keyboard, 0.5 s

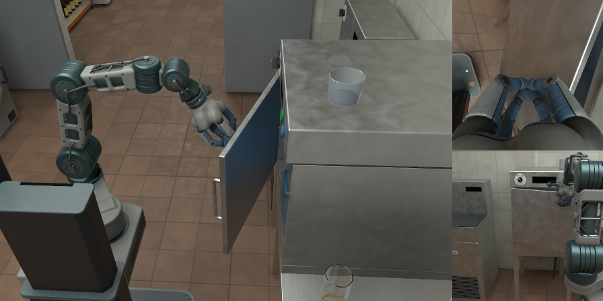R -8 761 999, 53 85 1, 54 -33 -78, 6, tips 0 -12 157, 11 0 156, 0 12 157, -11 0 156. Camera 1860, -1 63 78, 100 2 0

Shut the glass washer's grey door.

> d91 f2 s48 k4 l3 x6
